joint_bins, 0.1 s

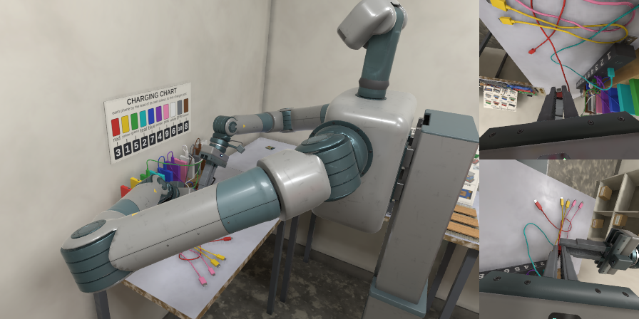R joints 66 34 -76 113 -100 64 -106, 532 10 150, 0 56 -83, 0 83 56, 7. L joints 65 48 -88 111 -74 34 -30, 525 35 133, 0 -82 -57, 95 17 -24, 15. Torso joints 764. Base. Camera -48 805 733, 44 -80 -41, -86 -50 6

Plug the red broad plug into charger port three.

128 128 128 128 128 128 128 0 128 128 128 128 128 128 128 60 128 128 128 128
